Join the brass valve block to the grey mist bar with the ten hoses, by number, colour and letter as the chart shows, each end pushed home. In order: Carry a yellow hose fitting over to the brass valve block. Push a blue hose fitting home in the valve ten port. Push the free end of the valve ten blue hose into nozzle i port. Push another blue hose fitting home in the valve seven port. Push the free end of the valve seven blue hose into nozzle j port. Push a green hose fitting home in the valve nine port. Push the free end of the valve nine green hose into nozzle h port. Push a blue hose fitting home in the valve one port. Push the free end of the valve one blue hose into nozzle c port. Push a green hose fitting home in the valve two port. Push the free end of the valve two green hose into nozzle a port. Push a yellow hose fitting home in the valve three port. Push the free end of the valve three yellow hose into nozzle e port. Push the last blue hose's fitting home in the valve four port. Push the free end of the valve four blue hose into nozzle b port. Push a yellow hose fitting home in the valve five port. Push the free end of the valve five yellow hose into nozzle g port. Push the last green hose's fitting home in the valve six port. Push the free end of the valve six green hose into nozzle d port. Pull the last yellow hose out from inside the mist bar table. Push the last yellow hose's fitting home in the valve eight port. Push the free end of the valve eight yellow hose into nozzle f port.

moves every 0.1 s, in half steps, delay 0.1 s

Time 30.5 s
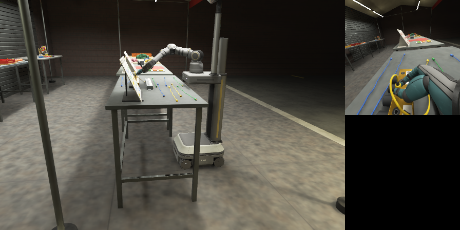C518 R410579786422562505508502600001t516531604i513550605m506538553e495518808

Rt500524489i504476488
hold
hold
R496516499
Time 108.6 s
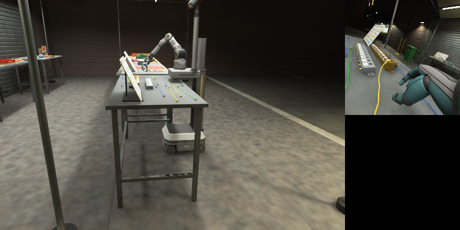C518 R423577864517586451428476434014t512521605i513558605m505536562e489491905

R568548533478530444500
R567552528484522459500
R559552523490514474500
R540544516496506487500
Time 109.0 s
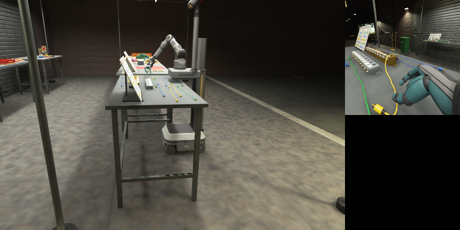C518 R433583868532572438414494449014t512521605i513558605m505536562e491494910

R525532510
R511520506
hold
hold
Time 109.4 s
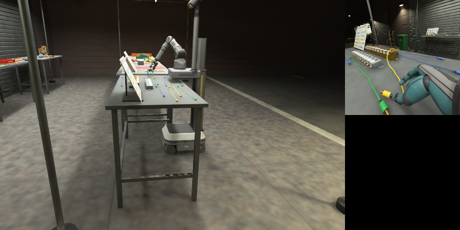C518 R440589871535567434412500453014t512521605i513558605m505536562e492497912

hold
hold
R503506494t501503500i500498500
R506514487500502500500t501508498i501493498m500500499
R509522481500504502500t500503499i500498499m500501500
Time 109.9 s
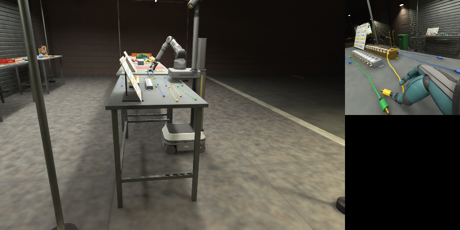C518 R440590871535567434412500453012t513522605i513557605m505536562e492498912

R509528479502506502500t500507498i500494498m500500499
R509532479t501510497i501490497m500500497
R509534479t501513496i502487496
R510526477t499494502i499505502m500500501
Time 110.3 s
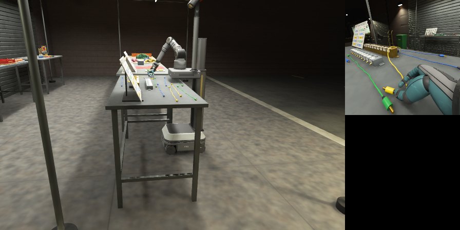C518 R442594868533567434411500455001t513530603i514550603m505536561e492500914

R510518477t499490503m500500502
R509508479
R509504483m500500501
hold
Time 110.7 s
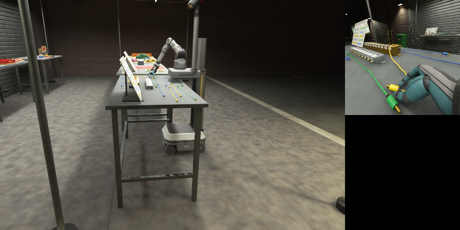C518 R443597865533568434410500455007t513525604i513554605m506536561e492502915

R503502494
hold
hold
Rt499498500
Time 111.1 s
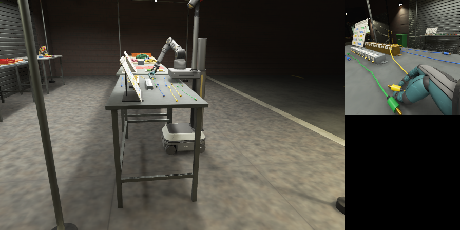C518 R444597864532568434410500455008t513525604i513554605m506536562e492502915

hold
Rt499501500i500498500
Rt499503500i500496500
R498502498
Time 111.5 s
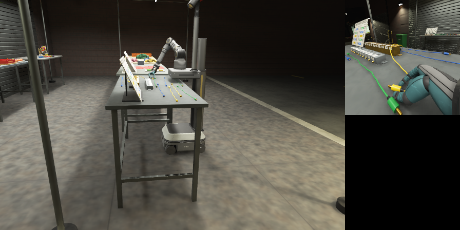C518 R444597864532568434410500455008t513524604i513554605m506536562e492502915

Rt499504500i500495500
Rt499504500i500495500
Rt499500500i500499500
Rt500506498i501494498
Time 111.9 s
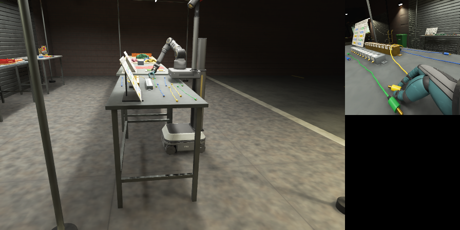C518 R444597864532568434410499455004t514526605i513550606m506536562e492502915

Rt500512496i502488495m500500497
Rt501516494i503485493
R500502500i503486494
Rt500516494i502486494m500500497
Rt500515495
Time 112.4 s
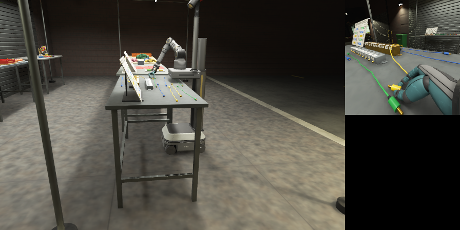C518 R444598864532568434410500455002t514528604i514549605m506536559e492502915

Rm500500497
R500498500
R500494500m500500497
R500484500
R500472500t500511497i501490497m500500498
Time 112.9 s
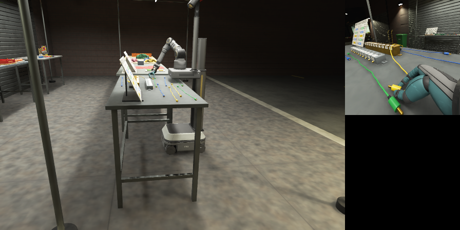C518 R444597864533568434410500455002t514528604i513549605m506537556e492502915

R498462500t500507499i501494499m500501498
R498458500
R498468500i501493498
Rt501507498
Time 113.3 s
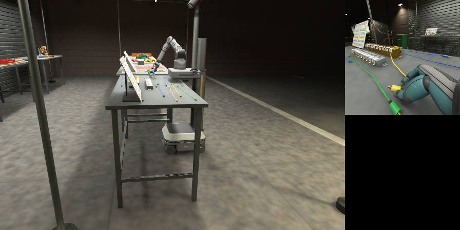C518 R444593864532568434410500456003t513528605i513550606m506537553e494498913

R500492500
hold
hold
hold
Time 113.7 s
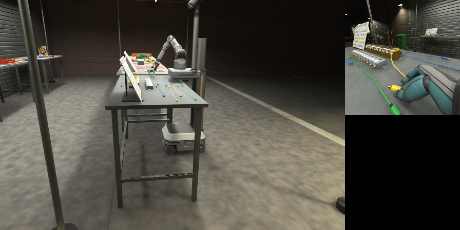C518 R444590864532568434410500455003t513528605i513550606m506538553e494496912

hold
R498488500t501508497i501491497
R496470499
R486428498503496509500t501509497
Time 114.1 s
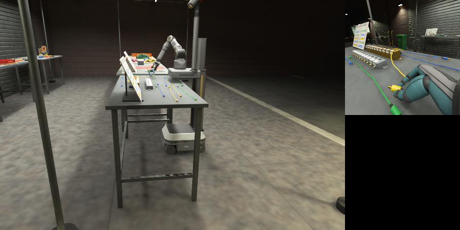C518 R444590864532568434410500455003t513528604i513550606m506538553e494496912

R475390494506490517500
R461370490509482532500
R451370489512474542500t502511497i502489496
R444382485514470553500t502513496i502487495
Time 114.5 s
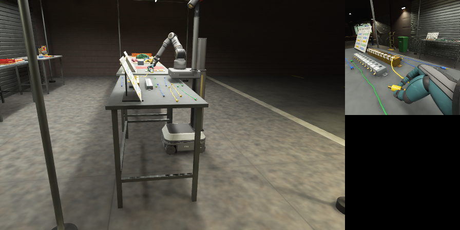C518 R441577863530572437412494452003t513528604i513549606m506538553e498486906

R440394485518466557500t502515495i503486494
R438404485517466561500t502517494i503484493
R438408485519464562500t502518493i503482492
R437412486517464561500t502519493
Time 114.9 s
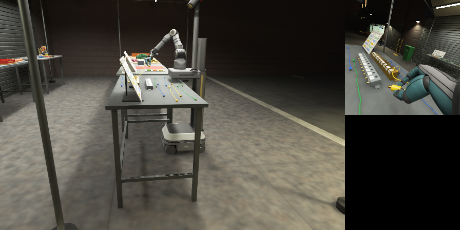C518 R432560861517584448426476437003t514528604i514549605m506538553e501479900

R437412486519466562500
R437414486517466561500i498481491
R437414486517466561500t506518493
R437416486517466561500
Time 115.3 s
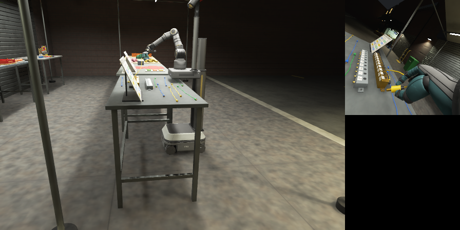C518 R422547860498591458449462422000t510530604i519548605m506538553e502478897

R437416486517466561500t509518493
R437418486519466562500
R437418488519466562500
R437418488519466562500
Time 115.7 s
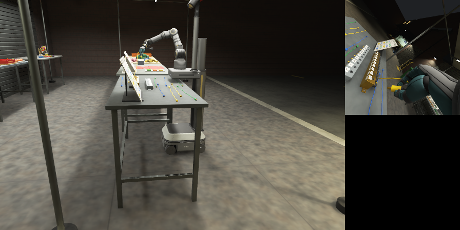C518 R412534858475590464478458412002t513528604i516548605m506538553e500478897

R437418488519466562500e466510495
R437418488519466562500e462512494
R437418488517466561500i501482492e457510487
R435418488517466561500e452514485
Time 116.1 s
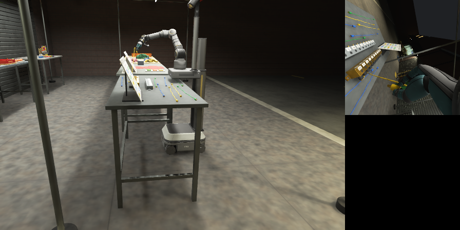C518 R401522856454582466508465407002t516528604i516548605m506538553e496480897

R435416490517466561500e446518484
R431414490519466562500e439522477
R429410489517468559500e428530471
R425406489516472553500t498516493i502484492
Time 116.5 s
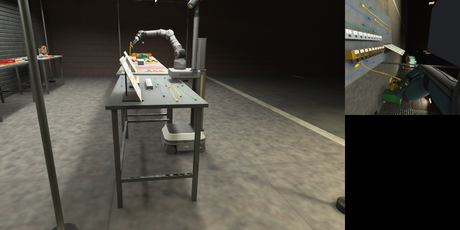C518 R391508854436567462534480408000t517532603i515545604m506538553e488482894

R427410489512478542500i502487494
R458438500508486528500t494495502i498505502m499499510
R491476517t495498502i499502502
R524518556i500500502
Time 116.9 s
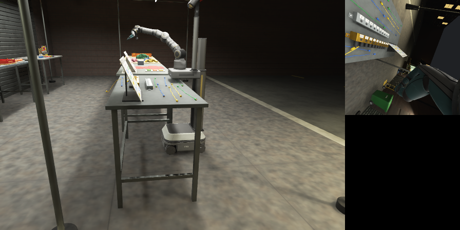C518 R381496852428554457549496413000t517536602i514542603m506537553e474489888

R542546595500502502500t498502501i500498501
R551566629500504500500t500503501i501497500
R546564622500506498500t501502500i501496499
R534544586t501510496i502488495m500500498
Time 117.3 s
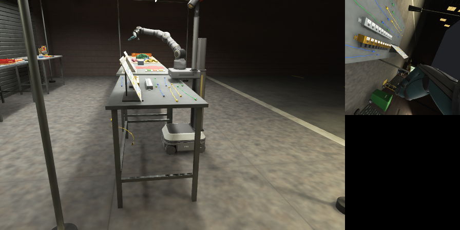C518 R383498861426551457550499413000t512533604i514544606m505536562e480488894

Rt502515494i503483493m501500497
Rt501508497i501492497
Rt501504499i501496499m500500497
Rt501503499i501497499m500500497
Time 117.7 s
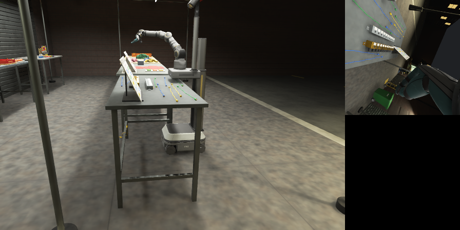C518 R388504874425552458548499412000t512534604i514542605m505537560e485488899

hold
hold
hold
hold
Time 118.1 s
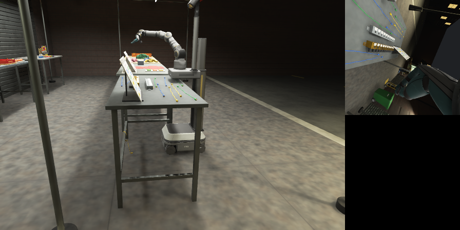C518 R388505874425552459548499412000t512534605i515542605m505537557e485488899

Rt500503498
hold
hold
hold
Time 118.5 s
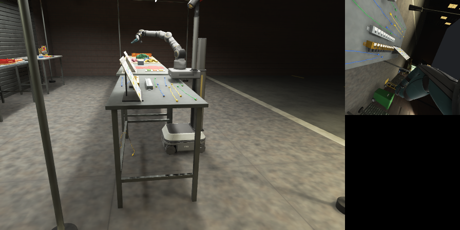C518 R388505874425552459548499412000t512533604i515542605m505537557e485488899

hold
hold
hold
hold
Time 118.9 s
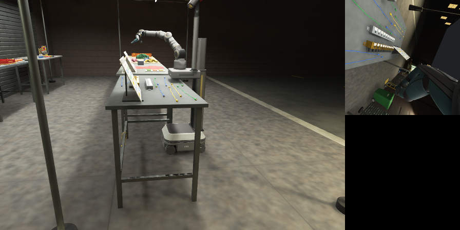C518 R388505874425552459548499412000t512533604i515542605m505537557e485488899

hold
hold
Ri501497499
hold
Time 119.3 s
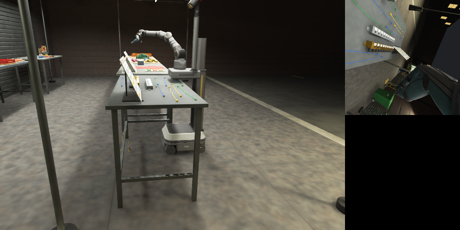C518 R388505874425552459548499412000t512533604i515542605m505537557e485488899

Ri500497499
hold
hold
hold
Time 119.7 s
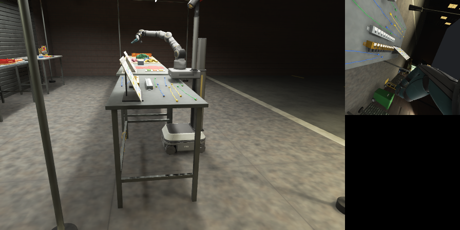C518 R388505874425552459548499412000t512533604i515542605m505537557e485488899

hold
hold
hold
Ri501497499
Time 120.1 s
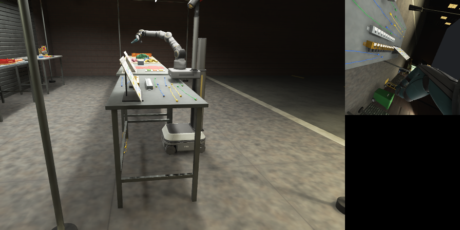C518 R388505874425552459548499412000t512533604i515542605m505537557e485488899

hold
Rt501502499i501498499
R497496506t501497500i500504501m500500502
R496508514500504500500t500490500i499512501m500500504
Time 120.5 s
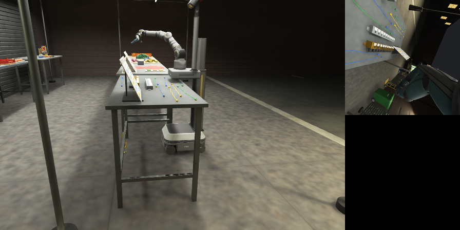C518 R388505874425552459548499412000t512533604i515542605m505537557e485488899

R493550521498514498500t500487500i498516500m500500505
R492590525497528495500
R495606521495544493500t500494501
R496602516495558491500i499502500
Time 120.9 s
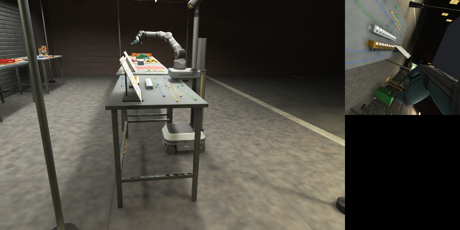C518 R388508876424552461545498411009t512524604i514554606m505536561e486488900

R499590510494566487500
R499584508494570487500t500501500
R499582506494572487500
R497580506494572487500
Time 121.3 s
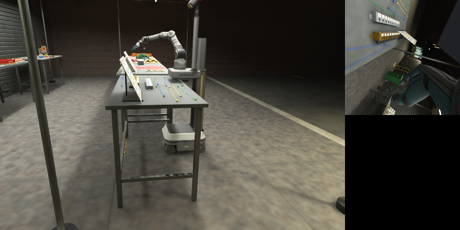C518 R386525879418556485513493401015t512520605i513558606m505537562e495483901

R497580506496572487500
R495580505496570485500
R495580507496570485500
R495580507494570485500
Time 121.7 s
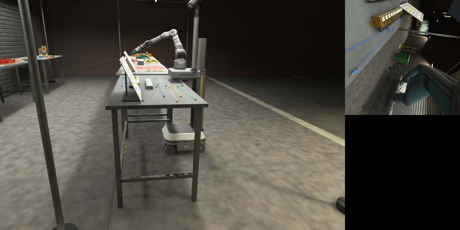C518 R386537881422561514475490404014t512520604i513558606m505536562e500480900

R495580505494572487500
R495578505494572487500e471600583
R495576507494572487500
R493572507494572489500
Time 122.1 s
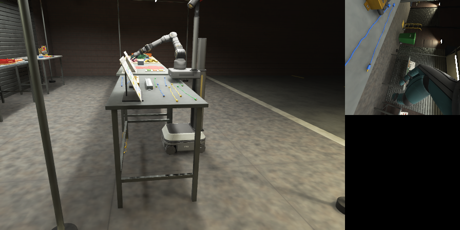C518 R385550883437567539441491420014t512521604i513558606m505537562e498490909

R489574506494572489500
R489576506496572489500
R487578508496572489500
R486584510496570489500
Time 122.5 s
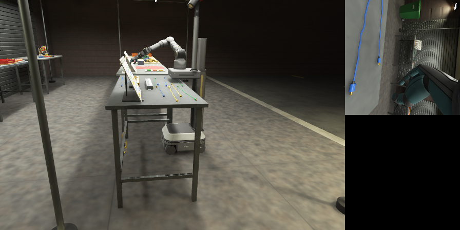C518 R385562885460573556415494448014t512521604i513558606m505536562e488500912

R486596514494570489500e410554454
R487604516496562489500e415546445
R489598517497546493500e432544453
R492582515499528496500e454538469
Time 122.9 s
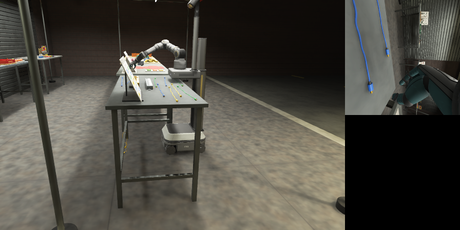C518 R384574887484576563403498478014t512521604i513558606m505536562e475508906

R494560513
R495540509
R497522506
hold
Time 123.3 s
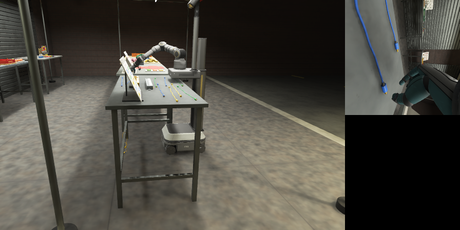C518 R384587889496577564400500494014t512521604i513558606m505537562e469513902

hold
hold
R500510502
R500520502498498500500e497500495
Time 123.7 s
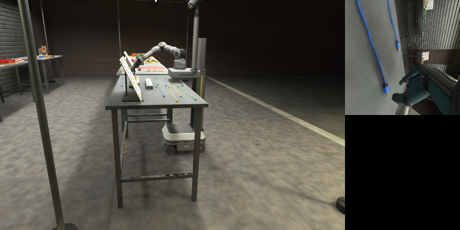C518 R383588889496577564400500494014t512521604i513558606m505537562e469514902

R499532506496496501500e495498493
R501538508494494501500e497500495
R501538508
R501534508
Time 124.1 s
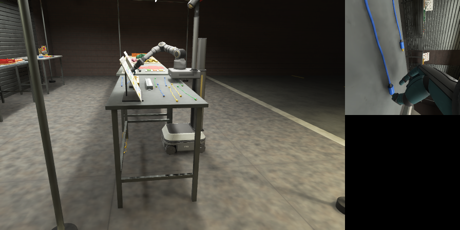C518 R383593890495578562400500492014t512521604i513558606m505536562e469514901

R499526506498498500500
R499520504
hold
R500506502
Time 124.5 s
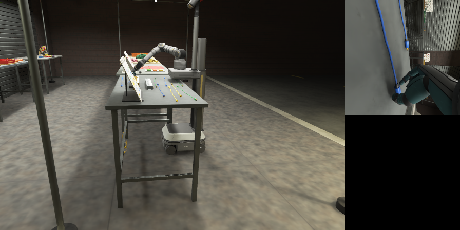C518 R383597891494579561400500491014t512521604i513558606m505537562e468516902

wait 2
Rt500505500i500494500
R500502502
Ri500494500
Rt501504500i501493500
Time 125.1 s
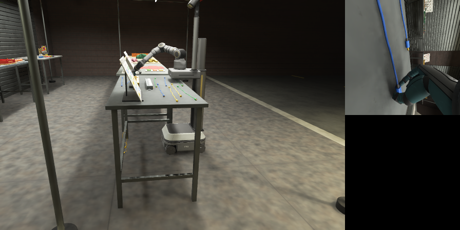C518 R383597891494579561400500491010t512524604i512555606m505537562e468516902

Rt500504500i501492499
Rt500504500i501491499
Rt500504500i501491499
Rt501504499i501493498
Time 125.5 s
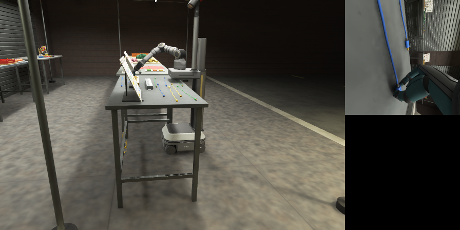C518 R383597891494579561400499491004t512527605i513552606m505537562e468516902

Rt501510497i502487495m500500498
Rt502516494i503482492m500500497
hold
Rt502517494i504481493m500500497
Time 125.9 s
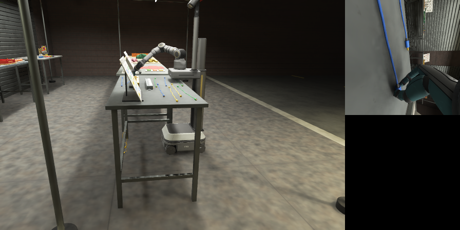C518 R383597891494579562400499491002t513528605i513549606m505537561e468516902

hold
Rm500500497
hold
R500500500
